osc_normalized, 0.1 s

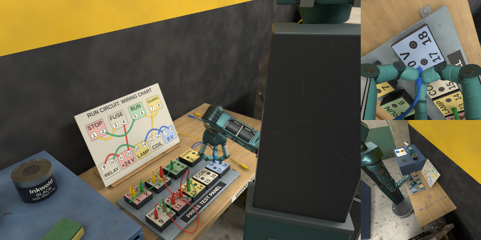R 214 257 78, 1 0 -100, -100 -8 -1, 7, tips 0 -13 136, 8 5 133, -12 7 135. Base. Camera -673 115 757, 84 26 -48, 28 -96 -4

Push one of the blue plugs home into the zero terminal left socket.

[-0.010, -0.006, -0.001, 0.000, 0.000, 0.000, 1.00, 0.000, 0.000, 0.000, -0.006, -0.003, -0.003, 0.000, 0.000, 0.000, 0.000, 0.000, 0.000]
